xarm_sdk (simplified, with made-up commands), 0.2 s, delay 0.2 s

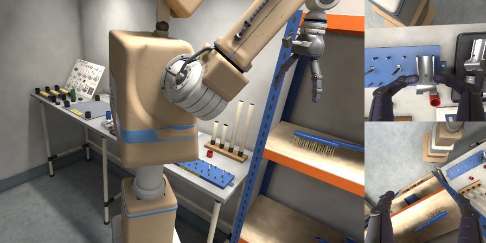R 364 -187 532, 0 0 -100, 0 100 0, 126, tips 0 -74 146, 0 74 147. L 217 338 65, -1 0 -100, -55 83 1, 26, tips 0 23 130, 0 -20 131. Base. Camera -172 -676 670, 35 85 -39, 94 -34 10
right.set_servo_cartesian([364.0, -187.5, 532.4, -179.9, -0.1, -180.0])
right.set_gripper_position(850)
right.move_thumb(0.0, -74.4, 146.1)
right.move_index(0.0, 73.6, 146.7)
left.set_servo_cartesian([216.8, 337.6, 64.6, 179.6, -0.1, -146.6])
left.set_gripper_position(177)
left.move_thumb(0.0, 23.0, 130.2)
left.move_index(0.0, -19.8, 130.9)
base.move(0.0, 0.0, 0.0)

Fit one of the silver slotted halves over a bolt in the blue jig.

right.set_servo_cartesian([364.0, -187.5, 532.4, -180.0, -0.1, -180.0])
left.set_servo_cartesian([216.5, 337.6, 55.8, 179.7, -0.1, -146.6])
left.set_gripper_position(78)
left.move_thumb(0.0, 18.1, 128.0)
left.move_index(0.0, -11.3, 127.3)
